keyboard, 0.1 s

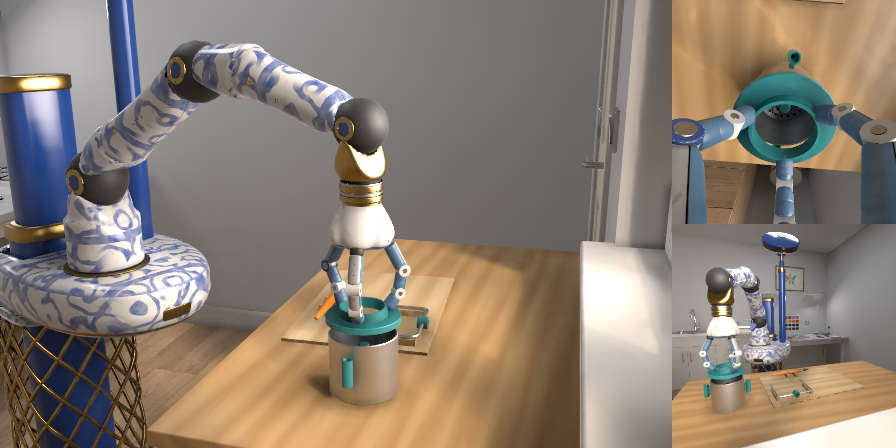R 30 363 925, 0 100 1, 74 1 -68, 61, tips 0 -38 146, 34 20 146, -33 19 146. Base. Camera 496, -1 26 97, 100 2 0

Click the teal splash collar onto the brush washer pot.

> f7 x15 index 1 -1 0
